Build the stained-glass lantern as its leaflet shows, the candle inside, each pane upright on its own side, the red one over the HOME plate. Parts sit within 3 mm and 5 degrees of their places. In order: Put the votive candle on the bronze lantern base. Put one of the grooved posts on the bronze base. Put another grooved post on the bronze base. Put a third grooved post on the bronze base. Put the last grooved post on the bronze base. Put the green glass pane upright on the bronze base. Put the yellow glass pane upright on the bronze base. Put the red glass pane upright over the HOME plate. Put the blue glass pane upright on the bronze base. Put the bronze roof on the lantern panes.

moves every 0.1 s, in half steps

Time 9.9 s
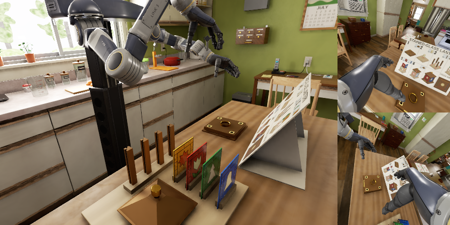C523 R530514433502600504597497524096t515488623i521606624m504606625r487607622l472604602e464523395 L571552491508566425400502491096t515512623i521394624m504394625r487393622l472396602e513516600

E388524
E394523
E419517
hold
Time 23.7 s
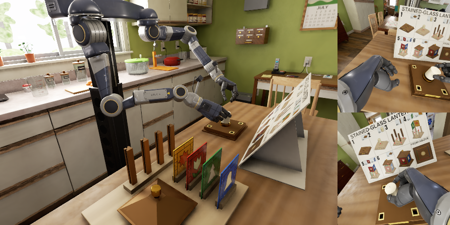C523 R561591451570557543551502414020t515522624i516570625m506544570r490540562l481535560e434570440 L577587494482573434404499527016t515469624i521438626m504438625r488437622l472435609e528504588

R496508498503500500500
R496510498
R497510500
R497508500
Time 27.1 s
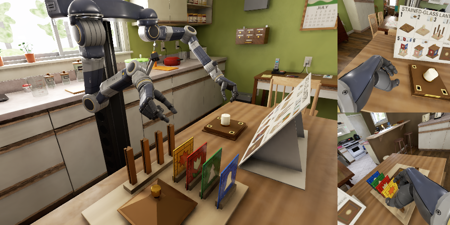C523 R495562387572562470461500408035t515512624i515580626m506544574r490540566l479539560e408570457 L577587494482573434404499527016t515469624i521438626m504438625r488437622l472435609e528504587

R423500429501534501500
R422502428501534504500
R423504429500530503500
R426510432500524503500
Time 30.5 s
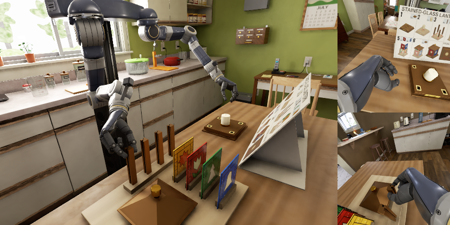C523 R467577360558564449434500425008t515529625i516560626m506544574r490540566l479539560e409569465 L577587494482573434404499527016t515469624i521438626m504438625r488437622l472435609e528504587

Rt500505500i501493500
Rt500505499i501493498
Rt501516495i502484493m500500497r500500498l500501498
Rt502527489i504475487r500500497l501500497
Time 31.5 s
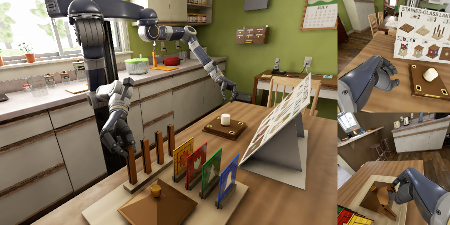C523 R467577360558564450434500425004t515531624i517558626m506544568r490540561l480539555e409569465 L577587494482573434404499527016t515469624i521438626m504438625r488437622l472435609e528504587

hold
Rl501498502
hold
Rl501498502
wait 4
R497478500
R497458505
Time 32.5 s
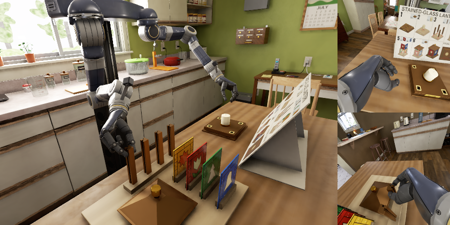C523 R467575360558564449434500425004t515532624i517558626m506544568r491540561l481536558e409569465 L577587494482573434404499527016t515469624i521438626m504438625r488437622l472435609e528504587

R489456529
R483468559
R493488585
R509504600
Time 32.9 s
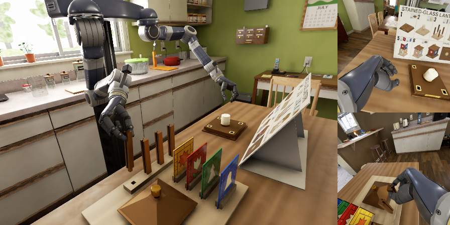C523 R466569372558564449434500425004t514532624i517558626m506544568r491540561l481536558e403567470 L577587494481573434404499527016t515469624i521438626m504438625r488437622l472435609e528504587

R523512603500498500500
R531514601500496500500
R540512596500488500500
R543510590500476500500
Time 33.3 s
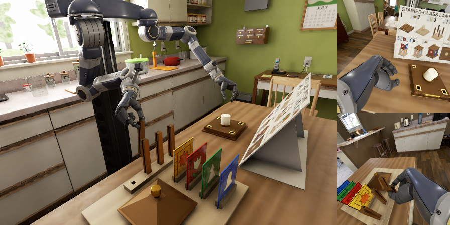C523 R473571394560564452437500422004t514532624i517558626m506544568r491540560l481536558e393562475 L577587494481573434404499527016t515469624i521438626m504438625r488437622l472435609e529504587

R544508584501468499500
R544506579501464499500
R547502573501462499500
R549502569500462500500
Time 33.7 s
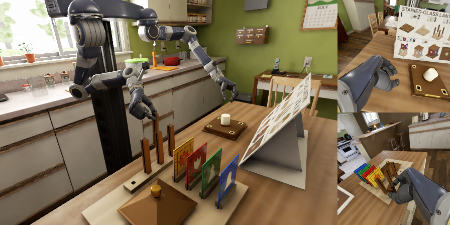C523 R483572412570564469459500409004t514532624i517558626m506544568r491540560l481536558e386559474 L577587494482573434404500527016t515469624i521438626m504438625r488437622l472435609e528504587

R550500568500462500500
R553498568501462499500
R555496564501462499500
R556496563500462500500
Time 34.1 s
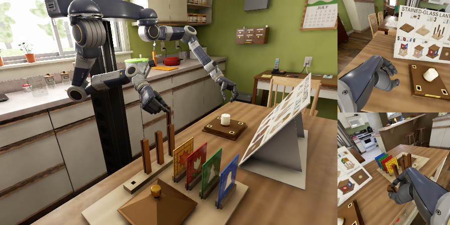C523 R496572427576564490486501401004t514532624i517558626m506544568r491540560l481536558e385560470 L577587494481573434404499527016t515469624i521438626m504438625r488437622l472435609e529504587

R559494563500462500500
R560492561500462500500
R561492559501462499500
R564490556501462499500
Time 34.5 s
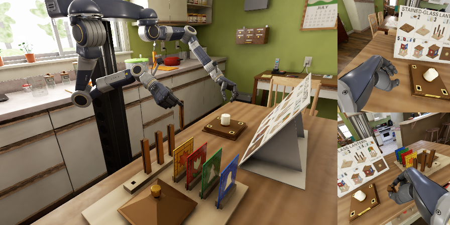C523 R510571442576564511515501401004t514532624i517558626m506544568r491540560l481536558e393566463 L577587494482573434404499527016t515469624i521438626m504438625r488437622l472435609e528504587

R565488554500462500500
R567488553500462500500
R570488550501462499500
R572488548501464499500
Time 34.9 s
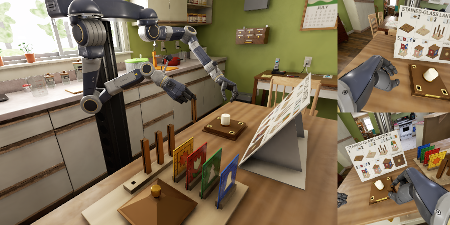C523 R525569454569564532542501409004t514532624i517558626m506544568r491540560l481536558e407571453 L577587494482573434404499527016t515469624i521438626m504438625r488437622l472435609e528504587

R573486545500464500500
R576486542500462500500
R579486540501462499500
R580490535501464499500
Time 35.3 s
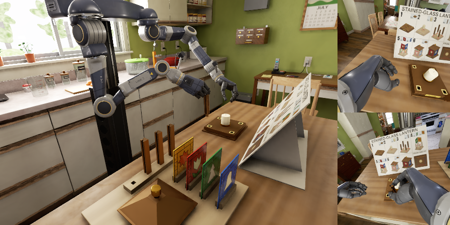C523 R542567465558564550565501424004t514532624i517558626m506544568r491540560l481536558e427571441 L577587494482573434404499527016t515469624i521438626m504438625r488437622l472435609e528504588

R583500530501470499500
R580510523500476500500
R553520511500486500500
R523526501
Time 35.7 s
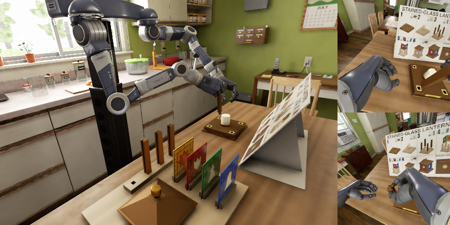C523 R558569471547565560578501438004t514532624i517558626m506544568r491540560l481536558e443566434 L577587494481573434404499527016t515469624i521438626m504438625r488437622l472435609e528504588

R504518499501500499500
R499508499
hold
hold
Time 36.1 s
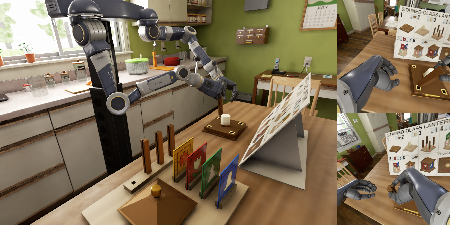C523 R559572471547564560578501438004t514532624i517558626m506544568r491540560l481536558e443566434 L577587494482573434404500527016t515469624i521438626m504438625r488437622l472435609e528504588

hold
hold
hold
R496496498
hold
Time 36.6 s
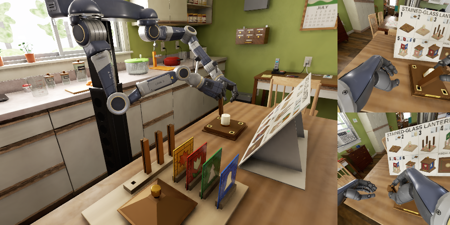C523 R559572470547564560578501438004t514532624i517558626m506544568r491540560l481536558e443566434 L577587494481573434404499527016t515469624i521438626m504438625r488437622l472435609e528504588

hold
R496498498
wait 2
R497498497504508504500
R499496496510514508500
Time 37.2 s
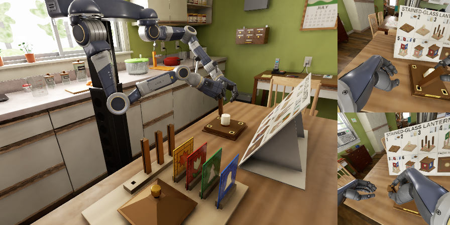C523 R559572470548564560577503436004t514532624i517558626m506544568r491540560l481536558e443566434 L577587494482573434404499527016t515469624i521438626m504438625r488437622l472435609e528504588

R499496496510514508500
R497498497507512507500
R497498500504508504500
hold
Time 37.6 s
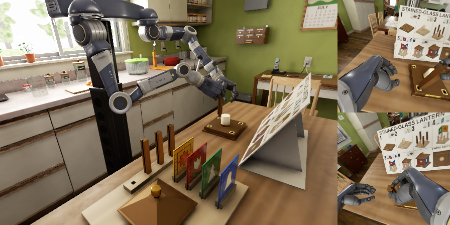C523 R559571470550563559571510430004t514532624i517558626m506544568r491540560l481536558e444566435 L577587494481573434404499527016t515469624i521438626m504438625r488437622l472435609e528504588

hold
hold
R497500497503502500500
R497502497504504502500
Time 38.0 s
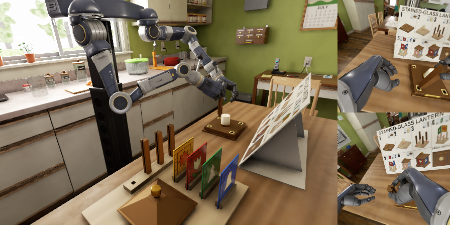C523 R560572469550563559570511429004t514532624i517558626m506544568r491540560l481536558e444566435 L577587494481573434404499527016t515469624i521438626m504438625r488437622l472435609e528504588

R497506500504504502500
R497506500503504500500
R497508500
R497508500
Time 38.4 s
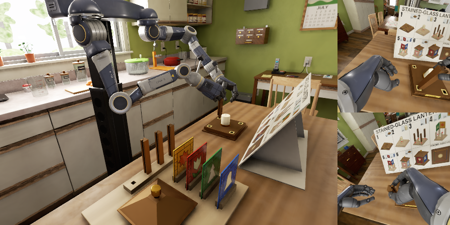C523 R560573470551562559568513428004t514532624i517558626m506544568r491540560l481536558e444566436 L577587494481573434404499527016t515469624i521438626m504438625r488437622l472435609e528504588

R497508500
R496508498
R496510498
R497510500
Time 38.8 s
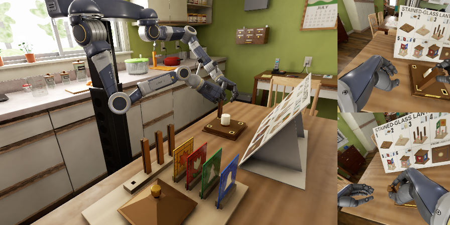C523 R560576470551562559568513428004t513532624i517558626m506544568r491540560l481536558e443566436 L577587494481573434404499527016t515469624i521438626m504438625r488437622l472435609e528504588

R497508500
R497506500
R497504497
hold
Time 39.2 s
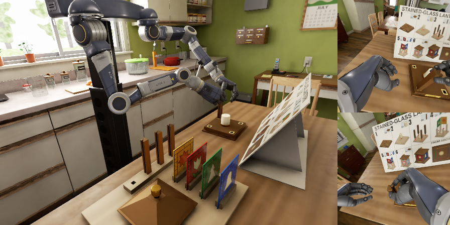C523 R560577470552562559568512428004t513532624i517558626m506544568r491540560l481536558e443567437 L577587494481573434404499527016t515469624i521438626m504438625r488437622l472435609e528504588

hold
hold
Rt502514496i501485495l500499501
R497498500t499500500i500499500l500501500
Rt500498500i500501500l500501500
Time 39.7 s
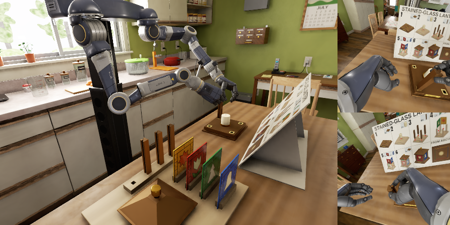C523 R560577469552562559568512428005t513531624i516558626m506544568r491540560l480535558e443567437 L577587494482573434404499527016t515469624i521438626m504438625r488437622l472435609e528504588

R497494500t501498500i501502500l500501500e508496490
R497476500t501497499i500504499
R496456496t501493500i499510500m500500502r500500502
R484450485500502500500t501490500i499513500r500500503l500501501
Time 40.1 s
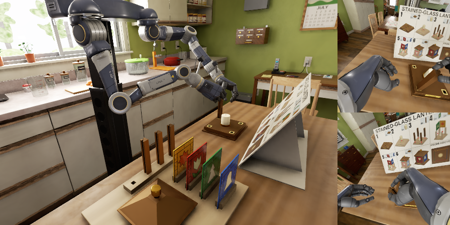C523 R560573469552562559568513428012t514526624i517563625m506544568r490540561l480536558e444566435 L577587494481573434404499527016t515469624i521438626m504438625r488437622l472435609e528504588

R470452470500506500500t501494500i499510500m500500502r500501503l500502501
R452462449499514501500t501498500m500500502r499501503l500502501
R436474431496524504500m500500504r500500502
R429484427494530505500i499500500m500500504r500500502
